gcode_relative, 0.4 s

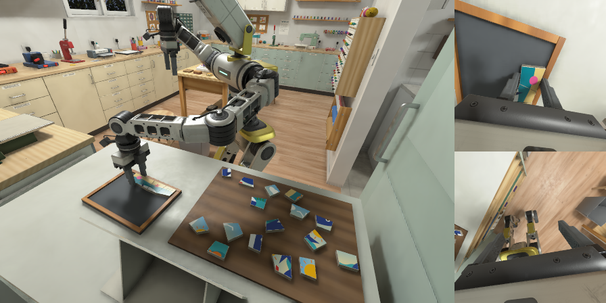R 298 -167 296, 0 0 -100, 0 -100 0, 110. L 543 204 27, 0 0 -100, -78 -63 0, 43. Base. Camera 533 826 510, -40 -73 -55, -89 46 4

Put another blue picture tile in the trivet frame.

T2 G91 G1 X-3.9 Y3.1 Z20.6 A-0.1 B0.0 C0.3 S43.4
